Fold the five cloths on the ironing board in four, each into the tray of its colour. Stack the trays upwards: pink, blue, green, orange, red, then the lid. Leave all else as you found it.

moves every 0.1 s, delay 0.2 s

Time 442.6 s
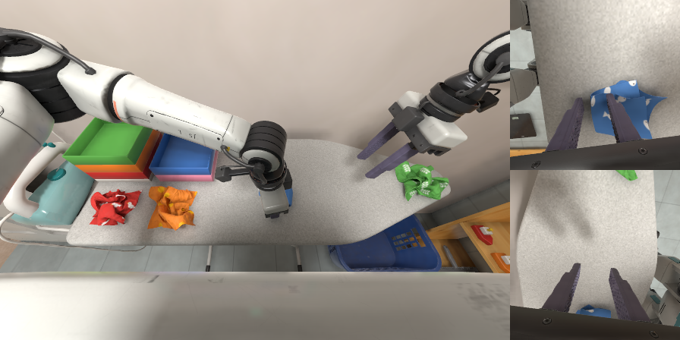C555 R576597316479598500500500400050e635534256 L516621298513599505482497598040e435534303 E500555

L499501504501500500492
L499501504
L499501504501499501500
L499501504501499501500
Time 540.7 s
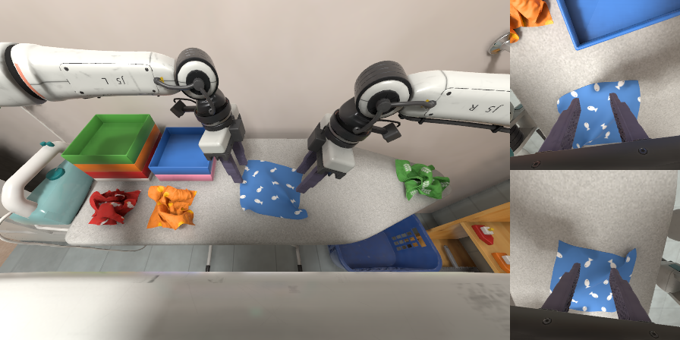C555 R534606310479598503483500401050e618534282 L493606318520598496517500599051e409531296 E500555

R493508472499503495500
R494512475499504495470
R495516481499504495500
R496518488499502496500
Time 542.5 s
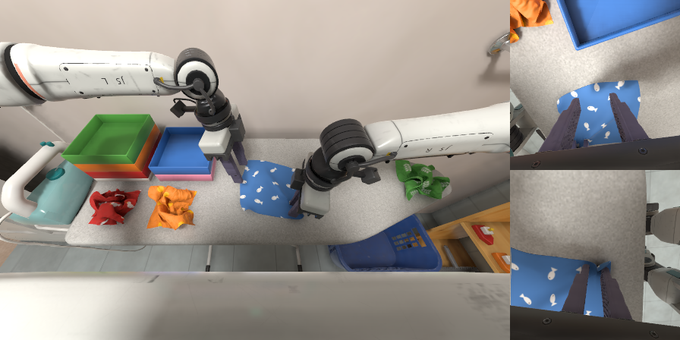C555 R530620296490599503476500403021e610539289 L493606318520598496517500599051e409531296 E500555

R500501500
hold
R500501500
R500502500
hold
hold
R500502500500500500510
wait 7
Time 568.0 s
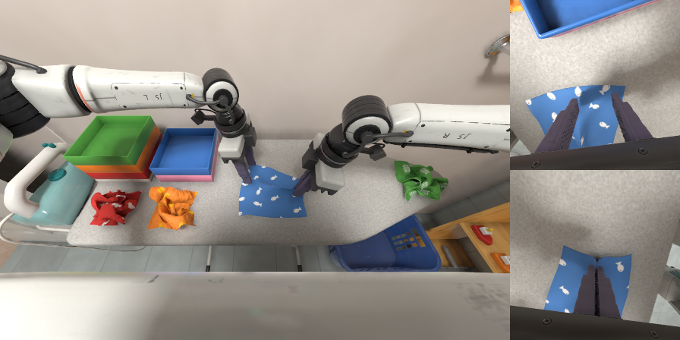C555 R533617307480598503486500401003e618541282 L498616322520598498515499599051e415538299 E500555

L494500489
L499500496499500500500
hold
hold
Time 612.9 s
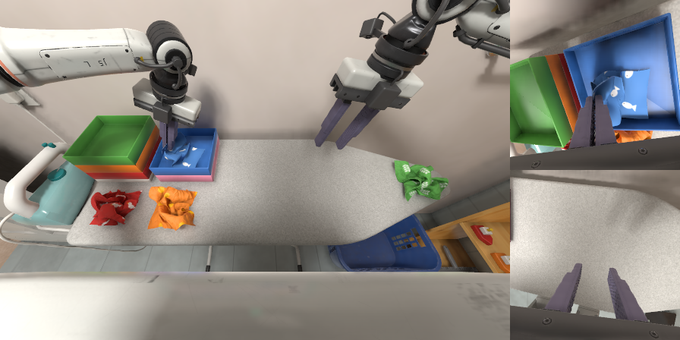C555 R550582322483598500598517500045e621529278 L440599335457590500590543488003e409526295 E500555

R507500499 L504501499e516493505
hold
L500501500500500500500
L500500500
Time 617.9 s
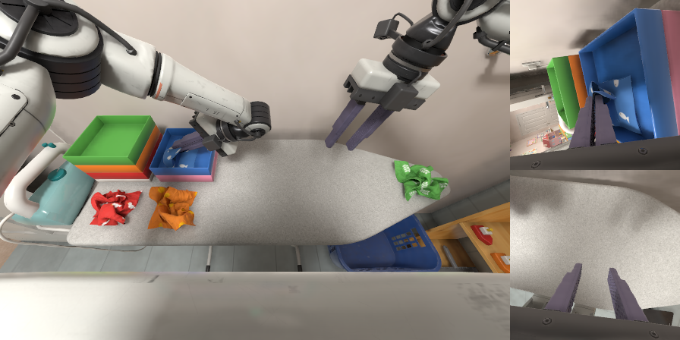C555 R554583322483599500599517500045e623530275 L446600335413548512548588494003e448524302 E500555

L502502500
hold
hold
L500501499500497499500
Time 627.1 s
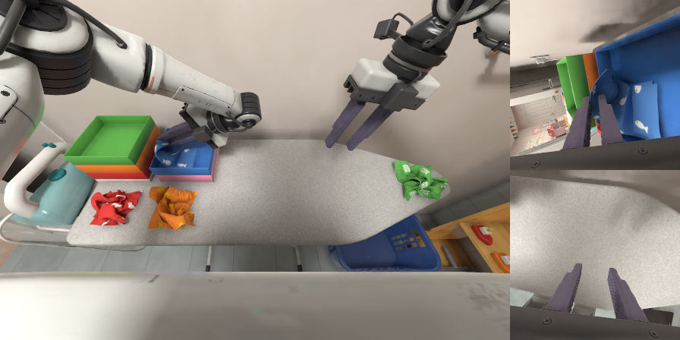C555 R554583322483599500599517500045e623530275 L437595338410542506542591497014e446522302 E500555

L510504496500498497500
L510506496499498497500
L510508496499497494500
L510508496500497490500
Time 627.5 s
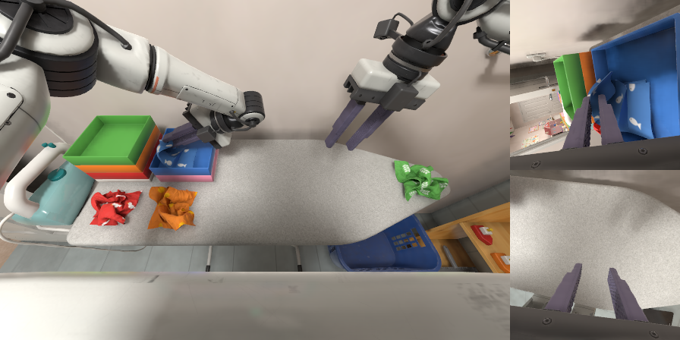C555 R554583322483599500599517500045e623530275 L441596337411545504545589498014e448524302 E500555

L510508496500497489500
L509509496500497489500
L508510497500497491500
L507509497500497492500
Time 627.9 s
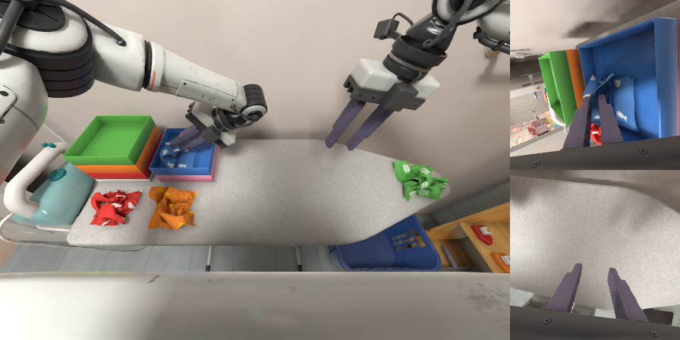C555 R554583322483599500599517500045e623530275 L445600335418557500557582500014e444523302 E500555

L504505498
L501501500500500498500
L500500500
hold
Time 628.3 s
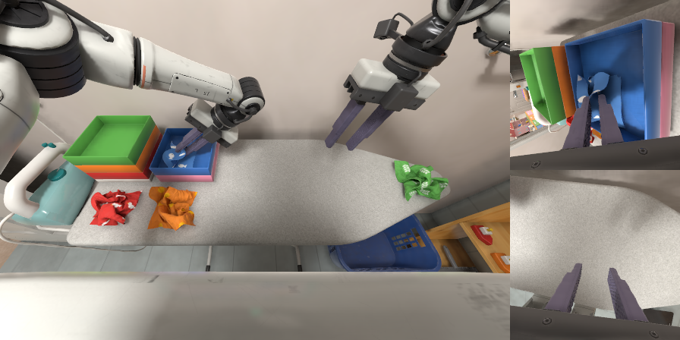C555 R554583322483599500599517500045e623530275 L447602334423564497564577502014e442523302 E500555

L499500500500500500511
L498498500
L496495500500500500529e499494499
L495494500
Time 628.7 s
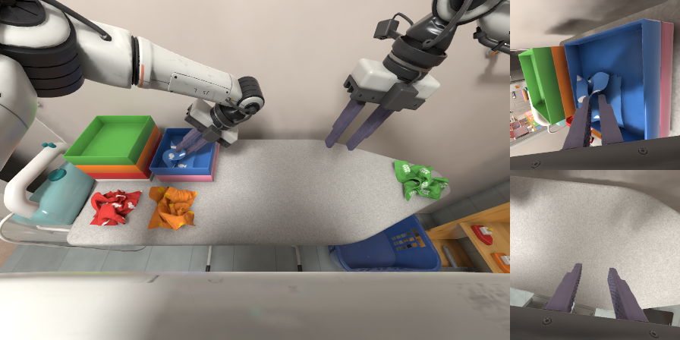C555 R554583322483599500599517500045e623530275 L447602334424565497564576502014e442523302 E500555

L495494500500500500516
L495494500
L495494500
L497496499
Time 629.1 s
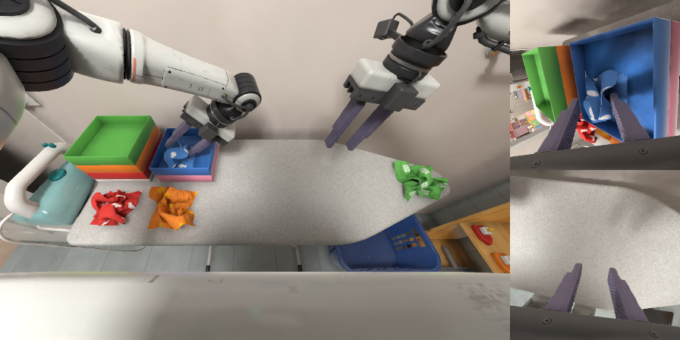C555 R554583322483599500599517500045e623530275 L445600334424564497564576502056e440520301 E500555

hold
L500500500
hold
L501499500
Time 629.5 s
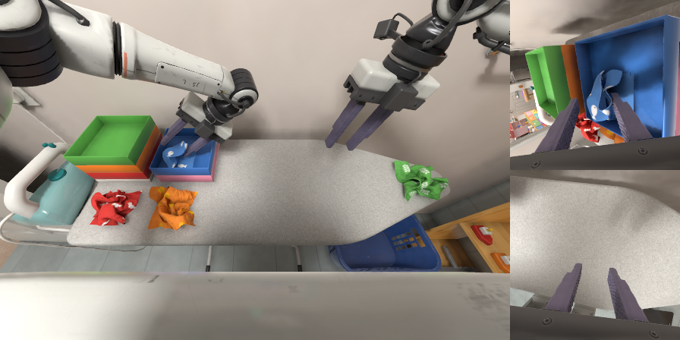C555 R554583322483599500599517500045e623530275 L444599334424565497564576502056e439519301 E500555

L506494500
L511489501
L513487501
L512487501500500499500
L511489500500500494500
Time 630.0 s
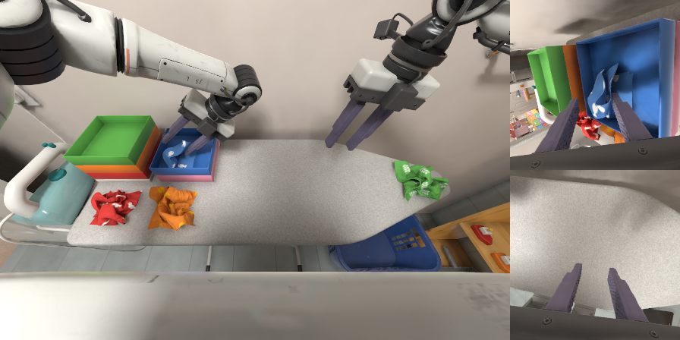C555 R554583322483599500599517500045e623530275 L448595334424564497564576502056e442518301 E500555

L510491500500501488500
L509491500500502484500
L509492499500501483500
L507494499500501483500
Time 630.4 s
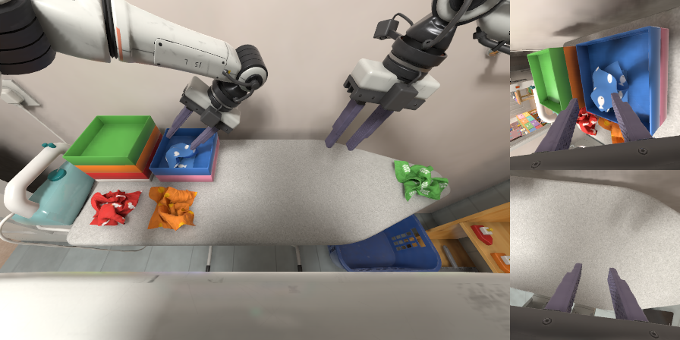C555 R554583322483599500599517500045e623530275 L452591334432573498573568502056e436513299 E500555

L506496500500501483500
L504498500500501483500
L502499500500500484500
L501500500500500484500
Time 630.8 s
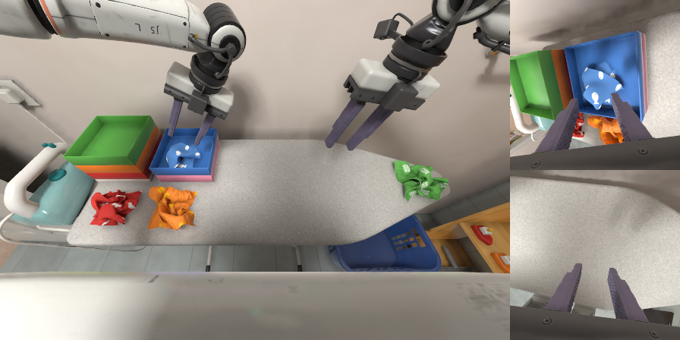C555 R554583322483599500599517500045e623530275 L455588334453588500588547500056e422511295 E500555

L500500500500500484500
L498500499500500485500e471503488
L497500500499500486500
L496500500500500487500
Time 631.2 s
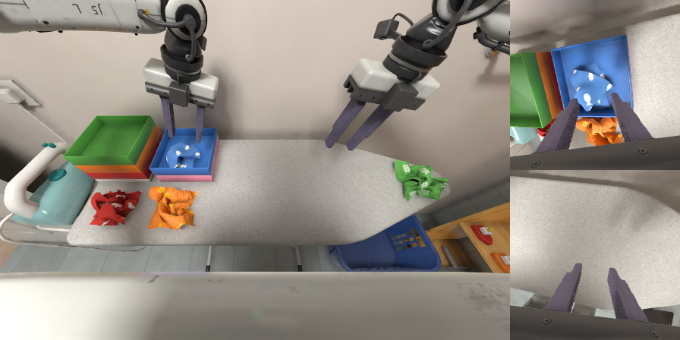C555 R554583322483599500599517500045e623530275 L455588334476597500597524500056e409512291 E500555

L496501500500500489500
L497501500500500493500
hold
hold
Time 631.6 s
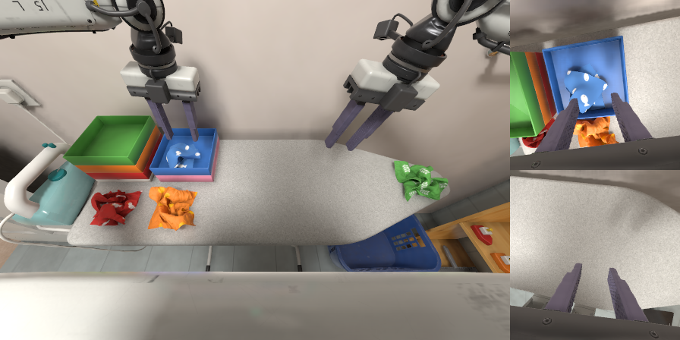C555 R554583322483599500599517500045e623530275 L454588334494600500600506500056e400516286 E500555

hold
L494503505
L488506510500499499497
L485509513500499498500
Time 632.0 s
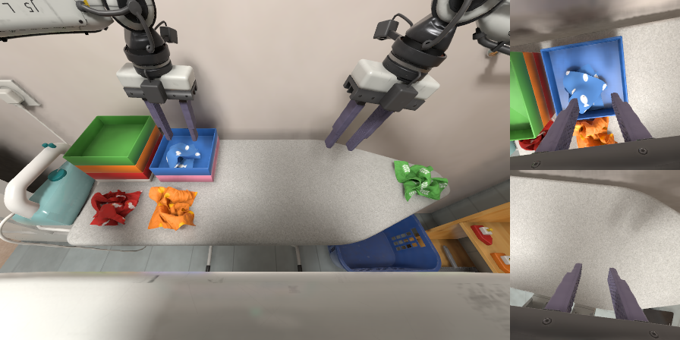C555 R554583322483599500599517500045e623530275 L453589335495600500600505500056e399516286 E500555

L484510513500500498500
L483510513
L483509514500500499497
L485508513500500498500
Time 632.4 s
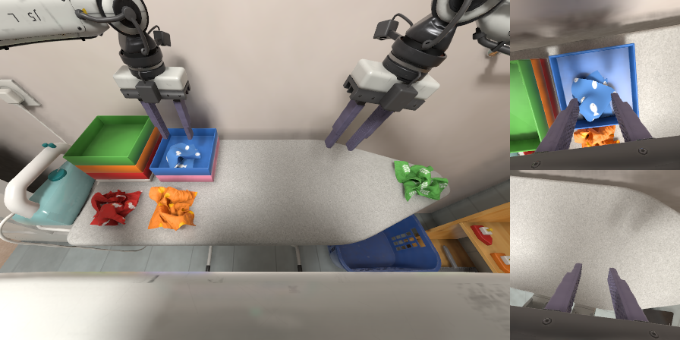C555 R554583322483599500599517500045e623530275 L446593340497600500600503501053e397520285 E500555

L487507511
L492504506
hold
L500500501
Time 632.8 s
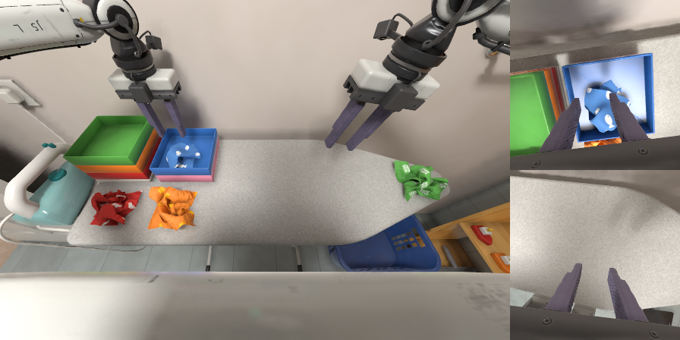C555 R554583322483599500599517500045e623530275 L441596345499600499600501501050e396522285 E500555

hold
L500500500500499500500
L500500499500495499500
L500500499499490499497
L500501499499487499500
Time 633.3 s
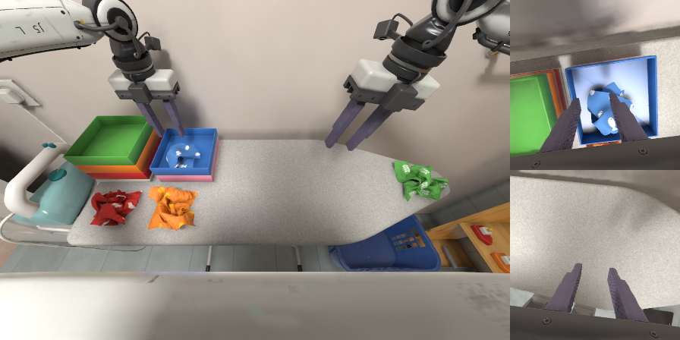C555 R554583322483599500599517500045e623530275 L440596345499600499600501502050e395522285 E500555

L500501499499486499500
L499501499498486499500e501498500
L499501500498485499500
R500500500 L500502500499484499500
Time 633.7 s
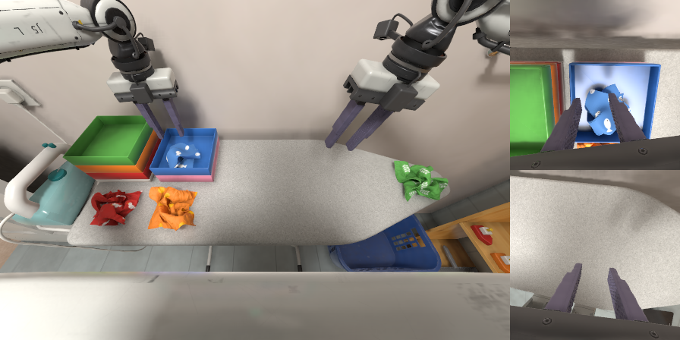C555 R554583322483599500599517500045e623530275 L440596344501600498598499522047e395522285 E500555

L500502499499483499496
L500502499498483499500
L500502499498483499500
L500503499498483499500
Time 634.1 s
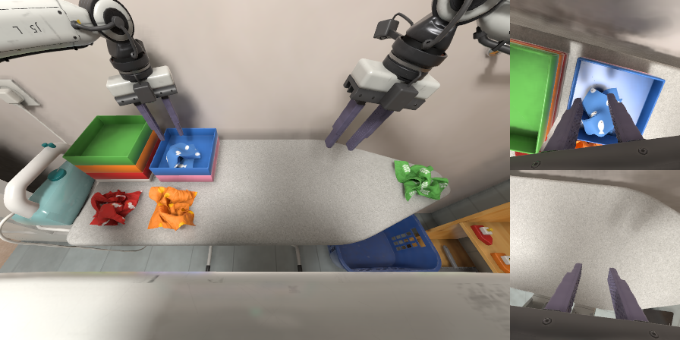C555 R554583322483599500599517500045e623530275 L440597344504600496588498548043e395522285 E500555

L500503500498482499496
L500503500498482499500e500498499
L501503500499482499500
L501502500499482499500
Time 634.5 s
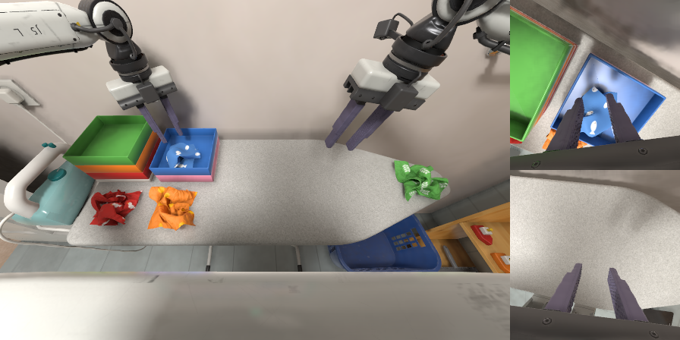C555 R554583321483599500599517500045e623530275 L440598344507600494571499570039e395522285 E500555

L500502500498482498500
L500503500498482498500
L501503500499482497500
L502503500499482497500
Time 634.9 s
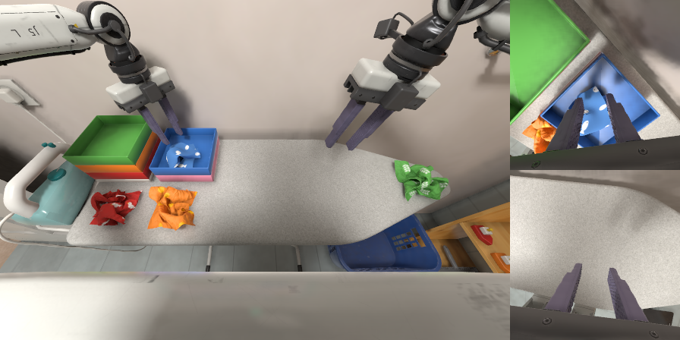C555 R554582321483599500599517500045e623530275 L440599344511599494549500587039e394523284 E500555

L501503500499483497500
L501503501498484497500
L501504501498484497500
L501504501499484497500
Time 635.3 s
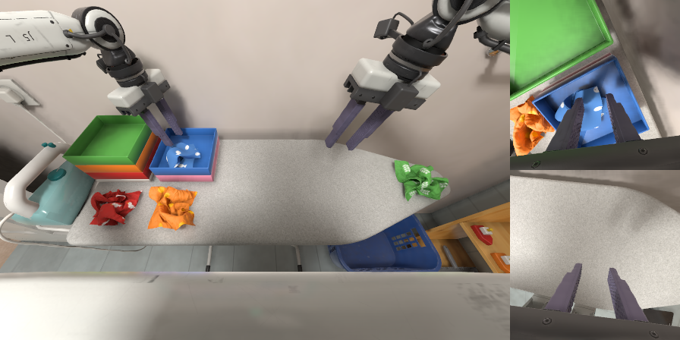C555 R554582322483599500599517500045e623530275 L441600344516599496528500596039e392524283 E500555

L501505500499485498500e496499496
L501507500499488498500e497499497
L500510500500493499500
L500514500500497500500
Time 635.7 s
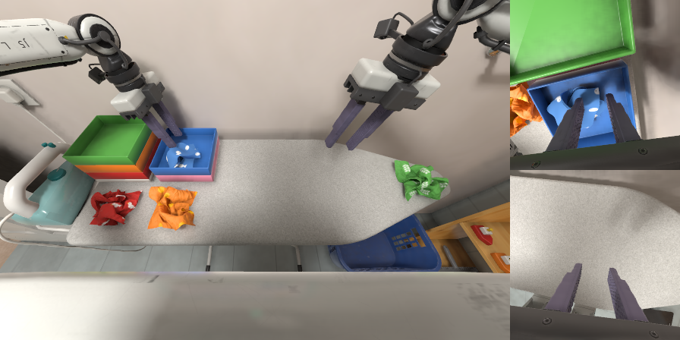C555 R554583322483599500599517500045e623530275 L441603344521598498503501600039e390524281 E500555

L500515500
L500510500
L499504500
hold
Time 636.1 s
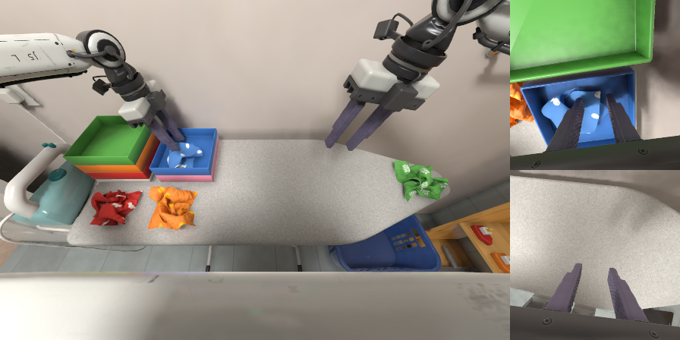C555 R554583321483599500599517500045e623530275 L441608344521598499500501600039e390526282 E500555

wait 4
L500501500
L500502500
hold
hold
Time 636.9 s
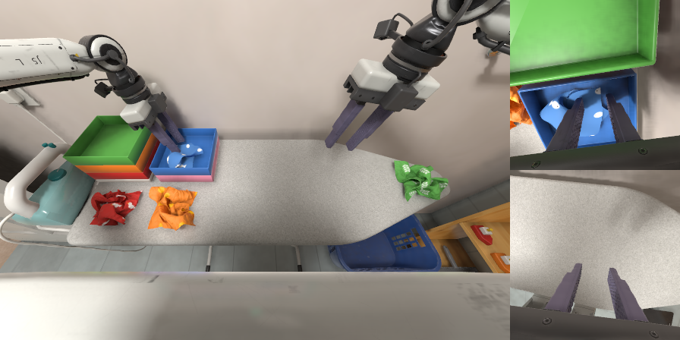C555 R554583322483599500599517500045e623530275 L441609344521598499500501600039e390527282 E500555

L500502500
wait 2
L500501500500500500490
L500501498
L500502496500500500482
L500502495
L500501495499500500490
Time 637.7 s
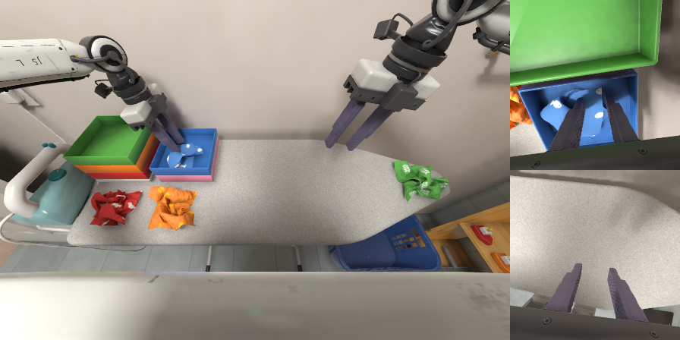C555 R554583322483599500599517500045e623530275 L441609343521598498500502600021e390527281 E500555

L500501495
L500501495499500500495
L500502496499500500495
L500502497
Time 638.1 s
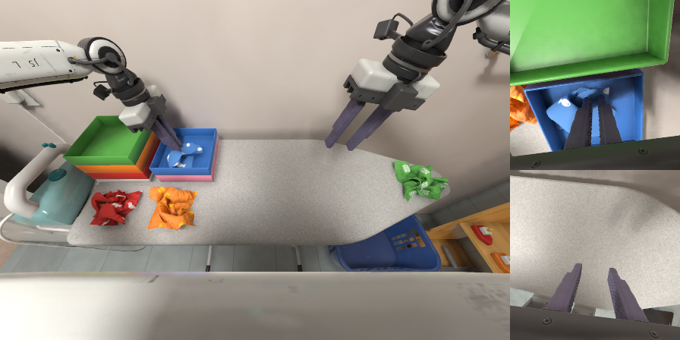C555 R554583322483599500599517500045e623530275 L441609341521598497500503600002e389527281 E500555

hold
hold
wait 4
L500493499
L500487499499500500519
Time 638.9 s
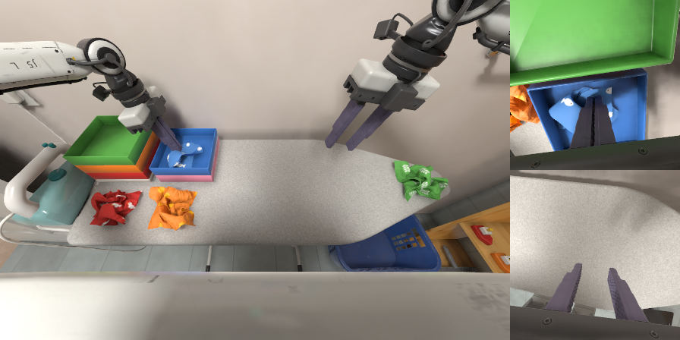C555 R554583322483599500599517500045e623530275 L441609341521598497500503600002e389527280 E500555

L500488502499501504500
L500493505498501508540
L500498506497501510531
L499503506497500510500
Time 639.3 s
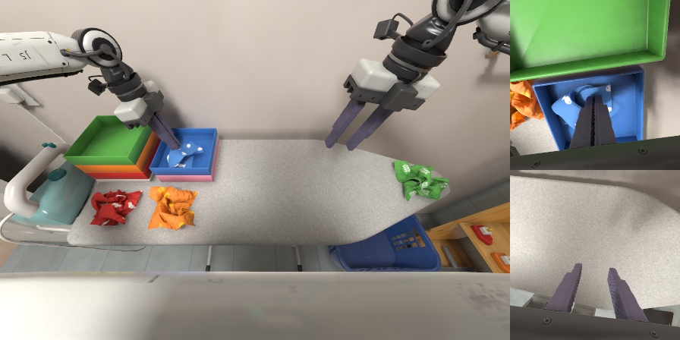C555 R554583322483599500599517500045e623530275 L441604342515599495501505600034e392524282 E500555

L499510503498500507500
L499514501
L499511500
hold
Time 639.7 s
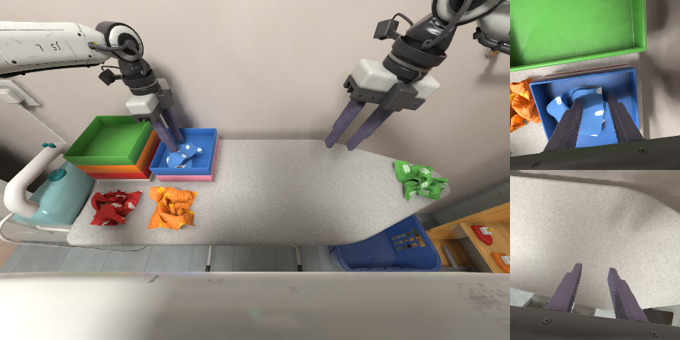C555 R554583321483599500599517500045e623530275 L441608343505600492500508600043e397524287 E500555

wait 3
L500501500
hold
L500502500
hold
